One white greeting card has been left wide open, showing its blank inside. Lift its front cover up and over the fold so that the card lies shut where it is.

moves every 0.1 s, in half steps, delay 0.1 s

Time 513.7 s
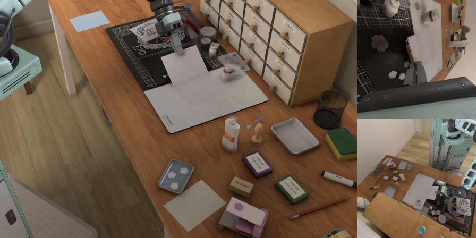C546 R503733554536571439536429439006e424634561

R502490494
hold
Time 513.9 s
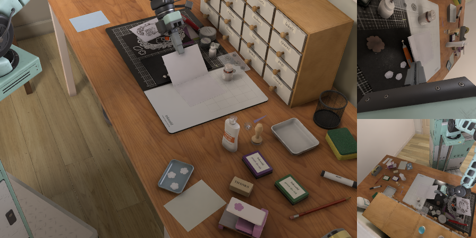C546 R503732553536571439536429439002e424634561

hold
hold
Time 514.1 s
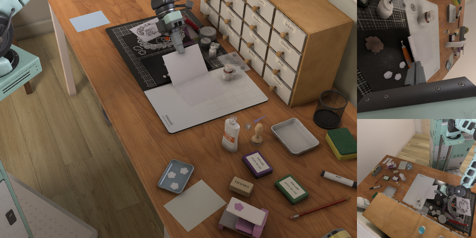C546 R503732553536571439536429439002e424634561

hold
hold
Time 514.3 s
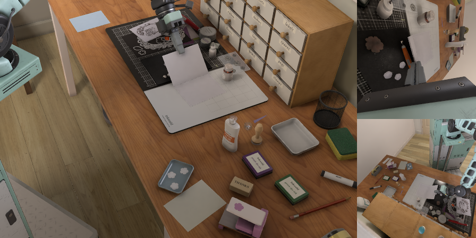C546 R503732553536571439536429439002e424634561

hold
hold
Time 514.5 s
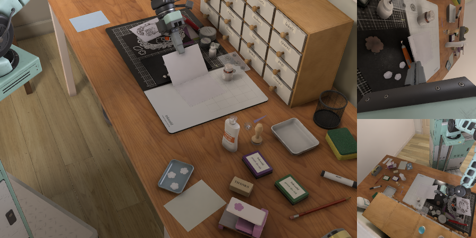C546 R503732553536571439536429439002e424634561

R500490494508500504500
R504482488518500509500
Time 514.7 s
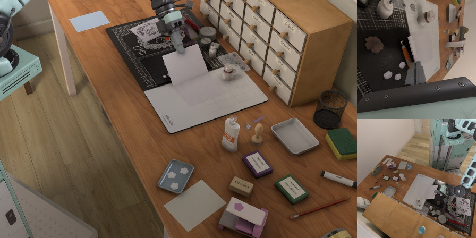C546 R503732553536571439536429439002e425633561

R507476480528500515500
R509476478535500519500
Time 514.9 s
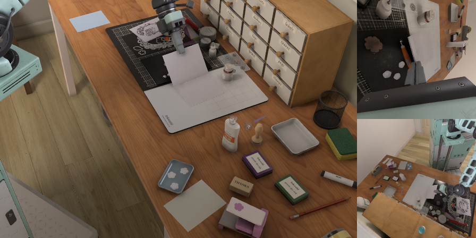C546 R504730551532578447540438432002e428626556

R511478476537500521500
R513480476537500521500
